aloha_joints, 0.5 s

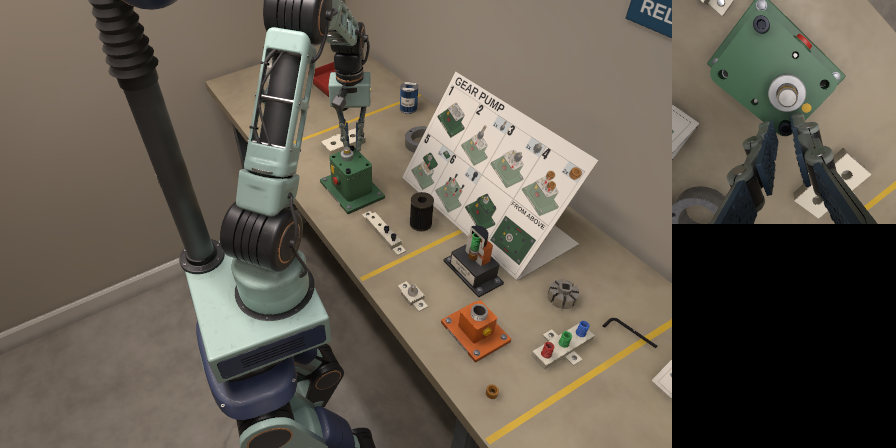R joints -44 31 9 98 -5 52 -10, 352 392 980, -1 0 -100, -90 43 1, 17. Torso joints 383. Base. Camera -48 -648 1805, 22 67 -71, 93 -37 -6
[-0.759, 0.538, 0.159, 1.706, -0.095, 0.906, -0.171, 0.12, 0.383, 0.000, 0.000, 0.000]

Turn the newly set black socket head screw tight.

[-0.784, 0.538, 0.131, 1.702, -0.080, 0.909, -0.198, 0.00, 0.382, 0.000, 0.000, 0.000]
